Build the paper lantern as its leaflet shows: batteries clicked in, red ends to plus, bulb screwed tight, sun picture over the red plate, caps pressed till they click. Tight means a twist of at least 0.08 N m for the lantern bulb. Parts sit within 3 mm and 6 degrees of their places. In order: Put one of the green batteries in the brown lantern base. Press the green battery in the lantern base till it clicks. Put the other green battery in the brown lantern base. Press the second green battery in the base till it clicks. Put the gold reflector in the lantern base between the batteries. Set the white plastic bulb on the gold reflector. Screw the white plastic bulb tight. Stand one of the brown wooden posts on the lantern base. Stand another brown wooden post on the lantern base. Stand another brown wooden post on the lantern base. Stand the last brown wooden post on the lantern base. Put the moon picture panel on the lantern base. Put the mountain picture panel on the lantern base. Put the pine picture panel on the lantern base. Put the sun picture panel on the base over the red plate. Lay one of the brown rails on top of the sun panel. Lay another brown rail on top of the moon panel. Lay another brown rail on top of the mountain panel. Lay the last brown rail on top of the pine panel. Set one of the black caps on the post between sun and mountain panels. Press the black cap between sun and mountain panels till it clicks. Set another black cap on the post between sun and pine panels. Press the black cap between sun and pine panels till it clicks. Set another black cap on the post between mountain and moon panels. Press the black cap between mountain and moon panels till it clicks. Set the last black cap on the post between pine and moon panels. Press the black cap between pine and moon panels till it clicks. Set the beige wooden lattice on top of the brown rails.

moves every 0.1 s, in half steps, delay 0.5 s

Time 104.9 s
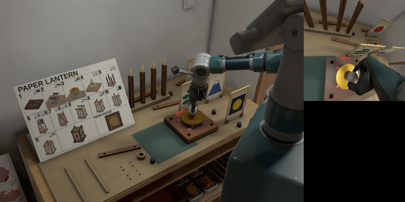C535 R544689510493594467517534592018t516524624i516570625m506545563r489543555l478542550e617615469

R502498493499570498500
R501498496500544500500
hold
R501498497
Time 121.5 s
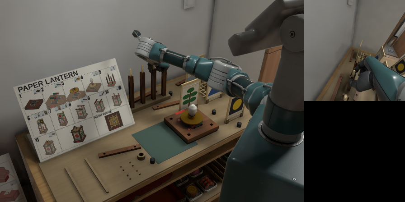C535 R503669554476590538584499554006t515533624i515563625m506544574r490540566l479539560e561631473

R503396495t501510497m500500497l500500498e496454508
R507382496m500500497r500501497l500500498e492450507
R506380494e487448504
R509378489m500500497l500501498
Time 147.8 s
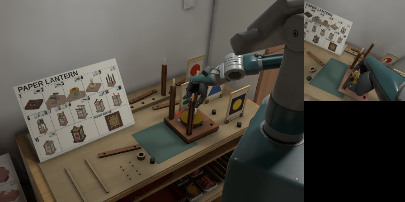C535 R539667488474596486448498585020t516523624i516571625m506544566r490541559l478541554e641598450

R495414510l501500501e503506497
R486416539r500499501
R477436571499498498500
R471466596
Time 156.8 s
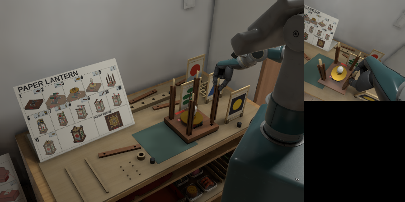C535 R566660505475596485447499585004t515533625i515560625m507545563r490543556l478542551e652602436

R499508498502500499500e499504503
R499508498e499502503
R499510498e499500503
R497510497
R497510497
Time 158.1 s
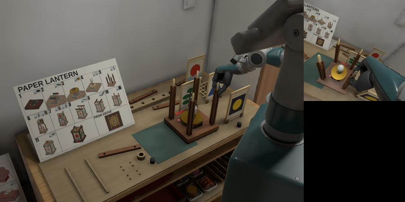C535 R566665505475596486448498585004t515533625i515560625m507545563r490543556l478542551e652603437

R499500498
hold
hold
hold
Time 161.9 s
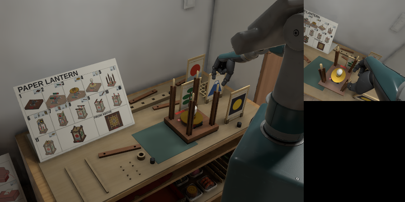C535 R566652505475596486448498585028t515518626i516578627m505543585r490540566l479539559e652602435

R503500501t500503501i500493501m500495500
R513500508501500497500t500509501i500488501m500488500
R523500513504500492500t500511501i500488500m500487500
R528502514506498492500t500512500i501488500m500488500
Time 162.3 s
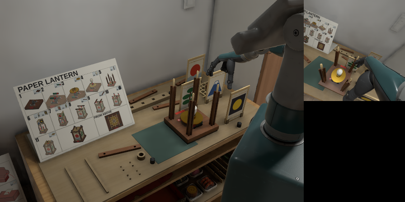C535 R566652505475596486448498585096t515489623i523605624m506603625r490540566l479539559e652602435

R529504516506498492500t500511500i501488500m500488500
R529504516504500492500t500512500i500487500m500488500
R528506514504500492500t500513500i500488500m500488500e500506500
R528508514506500492500t500511500i500488500m500488500
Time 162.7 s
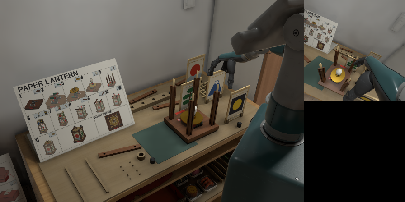C535 R567652506475596487448498585092t515492624i523598625m506600625r490540566l479539559e652602435

R526508514506500492500t500510500i500488500m500488500
R526510514506500492500t500510500i500495500m500495500
R528512514506498492500t500509500i500496500m500495500
R528512514504498492500t500501500i500497500
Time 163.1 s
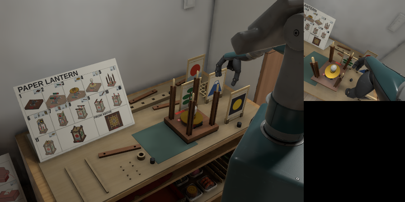C535 R574653509481598490447499585061t515507624i524582625m506583625r490540566l479539559e653601434

R526512514504500492500t501500500i500499500m500499500
R526512514506500492500t500502500i500499500m500499500
R525514513506500492500t501508498i499497499m500497499r500501499l500500499
R525516513504500492500t500503500i499500500m500499500r500501500l500500501
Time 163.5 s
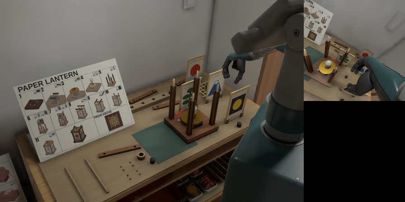C535 R580655513487599493447499585033t515521625i524568625m506570625r490540566l479539559e653601433

R523516513504500492500i500501500
R519518513506500492500l500500501
R515520508504500494500
R509522503r500499500
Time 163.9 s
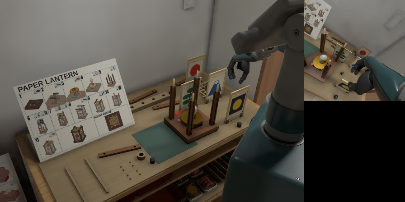C535 R587658516493600496446499584028t515524625i524566625m506568625r490540566l479539559e654601433

R504520501501500497500
R502520499e496510508
R499516498
R497508499
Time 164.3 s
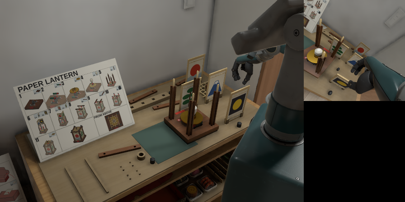C535 R593662520499600500446500584024t515527625i523566625m506566625r490541566l479539560e653600433

hold
hold
R499514498
R499526498
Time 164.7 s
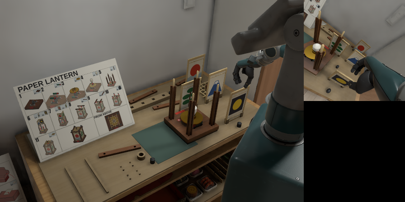C535 R595666520501600500446500584024t515527625i524566625m506566625r490540566l479539560e653601434

R497528499
R497522499500498500500
R497512499
hold
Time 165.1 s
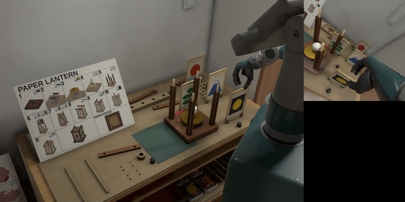C535 R594668521501600500446500584024t515527625i524566625m506566625r490540566l479539560e653601434

hold
hold
Rt500506500i500496500m500495500
hold
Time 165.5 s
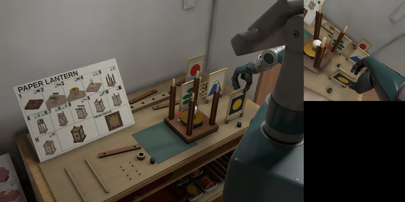C535 R594673521501600500445500584024t515527625i524566625m506566625r490540566l479539560e652602435

Rt500506500i500496500m500495500
Rt500505500i500496500m500495500
Rt500505500i500496500m500495500
Rt500505500i500495500m500495500
Rt500505500i500495500m500495500
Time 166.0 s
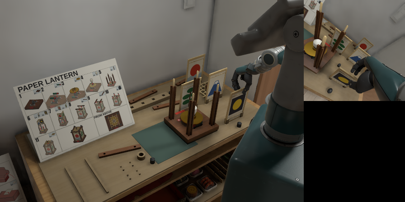C535 R594674521500600500445500584019t515530625i524564625m506564625r490540566l479539560e652602435

Rt500505500i500495500m500495500
Rt500500499i500495500m500500499
Rt500505499i500499500m500498499
Rt500511497i499498499m500496498r500500499l500500499
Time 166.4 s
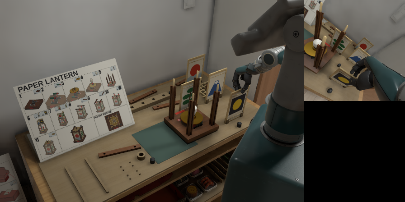C535 R594674521500600500445500584007t515537625i524559625m506558625r490540566l479539560e652602435

Rt501516495i499496498m499493498r500500497l500500497
Rt501517494i498493497m499492496l501500497
Rm499491496r500500497
R499486498r500500497l501501497
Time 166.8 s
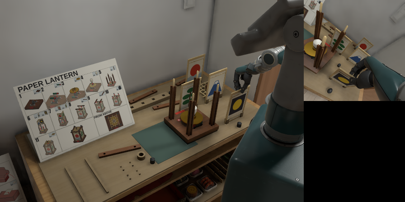C535 R594674521500600500445500584003t515537625i524555626m507555626r490540566l479539560e652602435

R499462496t502516494
R492436482r500500497l500500498
R480418460r500500497l500500498e517490469
R475408443
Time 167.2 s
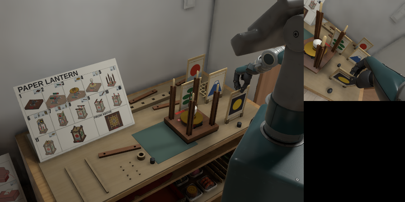C535 R594674521500600500445500584000t515540625i524555626m506555626r491540563l479539557e652602435

R473404437501500502500i499492497r499501498l500501498
R472404436
R471402438500500500500
R465402440r500501499l500501499e504488486
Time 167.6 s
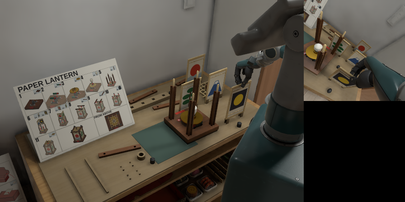C535 R593664518501600500445500584000t515540625i523556626m506555626r491540560l479540554e653601433

R456404445
R442408458499500503500
R425414477r500502499l500500499
R411424494501502502500
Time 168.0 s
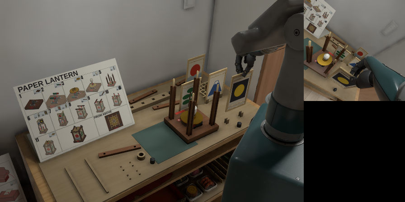C535 R588643505500600502445499584000t515540625i524555626m506555626r490540558l478541552e657597424

R403434505501502502500
R405450507501500504500
R415472503
R440494497501500502500
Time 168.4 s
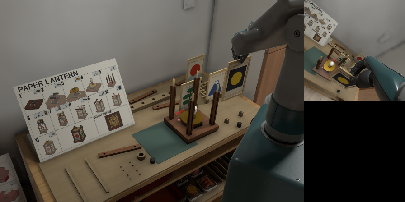C535 R577623495499600502446498584000t515540625i524555626m506555626r490541557l478542552e656593424

R469518496
R492522494
R501512496
hold
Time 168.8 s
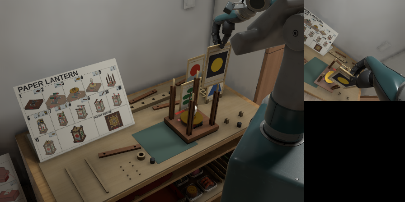C535 R557610497497600503446496584000t515540625i524555626m506555626r490543556l478542551e646590442

hold
hold
R504504499499498498500
R508510499499496496500
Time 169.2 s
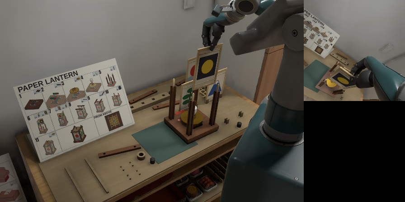C535 R551613496497600503447496584000t515540625i524555626m506555626r490543556l478542551e641592449

R508518497
R503522497499498498500
R499524496
R497524497
R499522496
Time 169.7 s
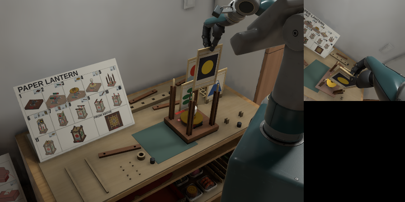C535 R552614496497600502446496584000t515540625i524555626m506555626r490543556l478542551e641591448

R499516498
R499508498
hold
hold
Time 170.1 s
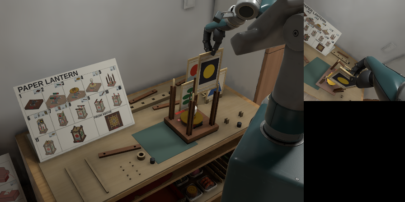C535 R553618496499600502444498583000t515540625i524555626m506555626r490543556l478542551e642591447

hold
R499502498
R499506496
R499508496
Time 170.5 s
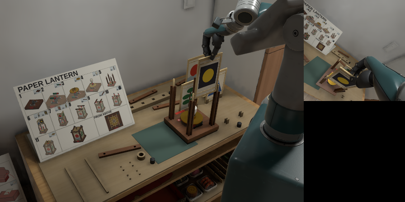C535 R553622496499600502444498583000t515540625i524555626m506555626r490543556l478542551e643591446

R499508496
R499508498
R499508498
R499510496
R499510496
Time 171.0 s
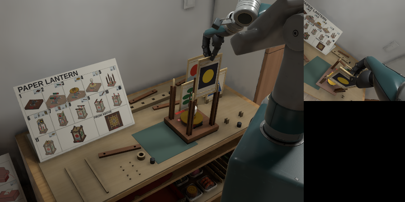C535 R553623496499600502444498583000t515540625i524555626m506555626r490543556l478542551e643590446

R499508498
R499508498
R499506496
hold
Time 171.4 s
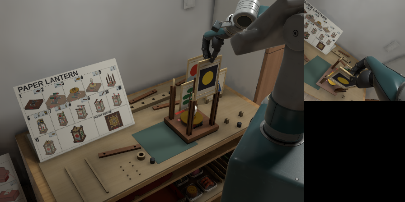C535 R553625496499600502444498583000t515540625i524555626m506555626r490543556l478542551e643590445

hold
hold
R499506498
R499514498e504506499
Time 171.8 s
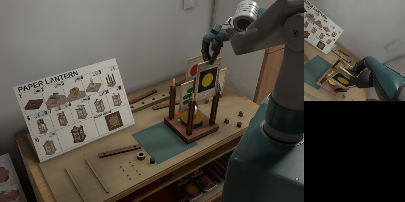C535 R553627496499600502444498583000t515540625i524555626m506555626r490543556l478542551e643590445

R499520498
R499524496
R499526496
R499526496
R499526498t501515494i498491496
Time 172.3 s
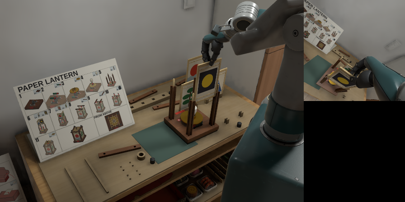C535 R552628496499600502444498583000t515540625i524555626m506555626r490543556l478542551e644590445

R499526498
R499526498
R499526496
R499528496
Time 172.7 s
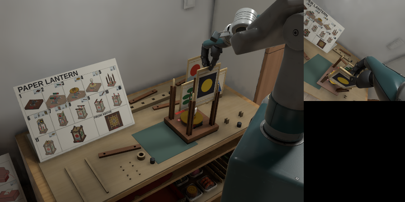C535 R552633496499600502444498583000t515540625i524555626m506555626r490543556l478542551e644591445

R499528496
R499526498
R499526498
R499526498
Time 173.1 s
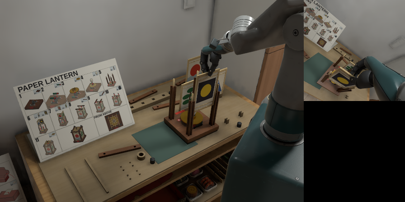C535 R552639496499600502444498583000t515540625i524555625m506554626r490543556l478542551e644590444

R499526496
R499526496
R499526498
R499526498
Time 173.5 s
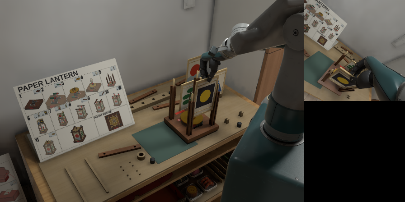C535 R552646496499600502444498583000t515540625i524555625m506554626r490543556l478542551e644590445

R499526498
R499520496
R499516496
R499508498
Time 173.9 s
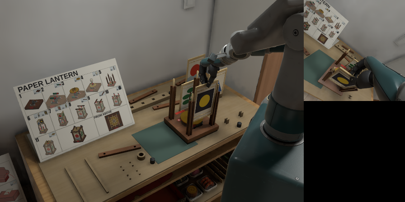C535 R552651496499600502444498583000t515540625i524555625m506554626r490543556l478542551e643590445

hold
R499500498
hold
hold
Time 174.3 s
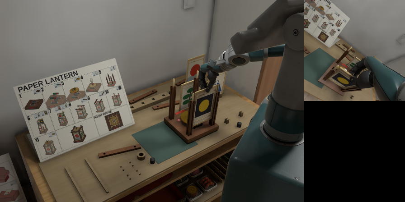C535 R552657496499600502444498583000t515540625i524555625m506554626r490543556l478542551e643591446

R499506498
R499512496
R499516496
R499518496e503506501
R499518498e499510504
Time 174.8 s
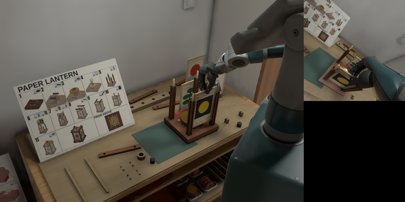C535 R552658496499600502444498583000t515540625i524555625m506554626r490543556l478542551e642591447

R499518498
R499516498
R499514496
R499508498
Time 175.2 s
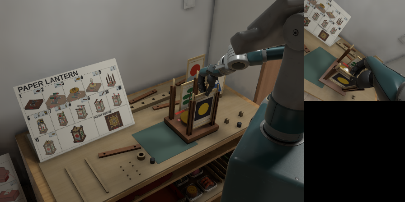C535 R552661496499600502444498583000t515540625i524555625m506554626r490543556l478542551e642591447

hold
R501500497
hold
Rt502512496i498494498m500494497
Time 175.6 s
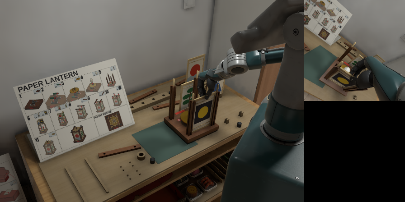C535 R552665496499600502444498583000t515540625i524555625m506554626r490543556l478542551e641593448

Rt501504499i499498499m500498499
Rt500499500i500501500m500501500
Rt500499500
Rt500498500i500502500m500502500
Rt500498500i500502500m500503500
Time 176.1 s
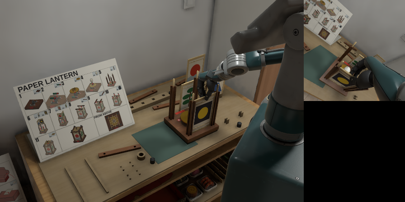C535 R552666496499600502444498583000t515540625i524555625m506554626r490543556l478542551e641593448

Rt500494500i500506500m500506500r500499501l500499501
Rt500494499i500506500m500506499r500499502
Ri500504500r500498506l501498505
Rm500502500r500499504l501499504
R499496498
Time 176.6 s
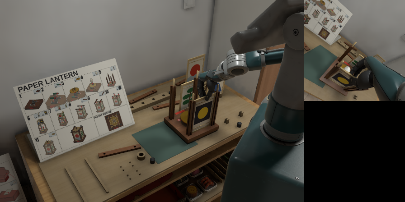C535 R552666496499600502444498583004t515537625i524556625m507556626r490543556l478542551e641593448

R499480498r500498503l501499503
R499460498r500498503
R499442496r500499503
R497432497l500500502
